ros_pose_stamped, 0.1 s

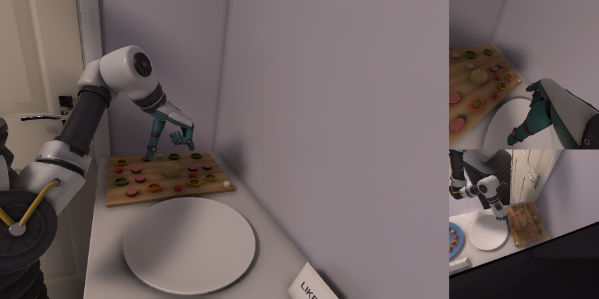R 380 -331 177, 0 0 -100, 94 -34 0, 72, tips 15 -12 123, 15 106 124, 6 43 74, -10 40 66, -22 39 59. Base. Camera -54 -701 432, 82 42 -39, 50 -86 11
pose: {position: {x: 0.3803, y: -0.3305, z: 0.1766}, orientation: {x: 0.820, y: 0.573, z: 0.001, w: 0.001}}
gripper: {position: 0.0718}
thumb: {thumb_x: 0.0151, thumb_y: -0.0123, thumb_z: 0.1230}
index: {index_x: 0.0153, index_y: 0.1056, index_z: 0.1237}
middle: {middle_x: 0.0060, middle_y: 0.0434, middle_z: 0.0741}
ring: {ring_x: -0.0097, ring_y: 0.0401, ring_z: 0.0664}
little: {little_x: -0.0217, little_y: 0.0393, little_z: 0.0595}
base: {forward: 0.0000, left: 0.0000, turn_left: 0.000}

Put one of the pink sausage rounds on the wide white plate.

pose: {position: {x: 0.3818, y: -0.3303, z: 0.1680}, orientation: {x: 0.816, y: 0.578, z: 0.001, w: 0.001}}
gripper: {position: 0.0571}
thumb: {thumb_x: 0.0151, thumb_y: -0.0013, thumb_z: 0.1250}
index: {index_x: 0.0153, index_y: 0.0951, index_z: 0.1258}
middle: {middle_x: 0.0060, middle_y: 0.0434, middle_z: 0.0740}
ring: {ring_x: -0.0098, ring_y: 0.0399, ring_z: 0.0666}
little: {little_x: -0.0215, little_y: 0.0393, little_z: 0.0594}
base: {forward: -0.0001, left: 0.0002, turn_left: 0.001}
